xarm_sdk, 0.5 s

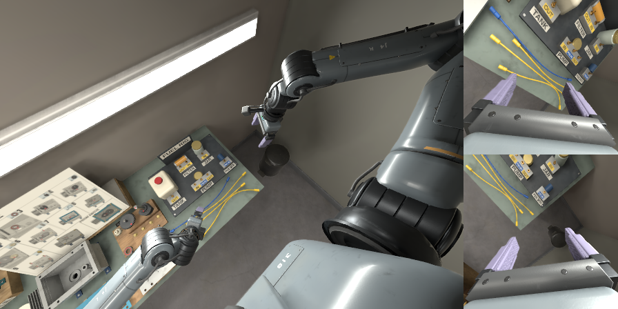R 381 -345 385, 13 11 -99, 87 -49 6, 94. L 314 62 191, 30 -22 -93, 47 -81 35, 94. Base. Camera 205 -40 919, 31 -27 -91, -67 -75 0
right.set_servo_cartesian([380.7, -345.4, 385.3, 176.6, -8.8, 61.1])
right.set_gripper_position(850)
left.set_servo_cartesian([314.4, 62.1, 191.3, 159.3, -8.0, 33.3])
left.set_gripper_position(850)
base.move(0.0, 0.0, 0.0)

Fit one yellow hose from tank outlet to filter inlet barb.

right.set_servo_cartesian([380.9, -345.4, 385.4, 176.5, -8.8, 61.1])
left.set_servo_cartesian([277.9, 102.0, 177.3, 168.0, -8.6, 17.7])
base.move(0.1, -0.1, 0.0)
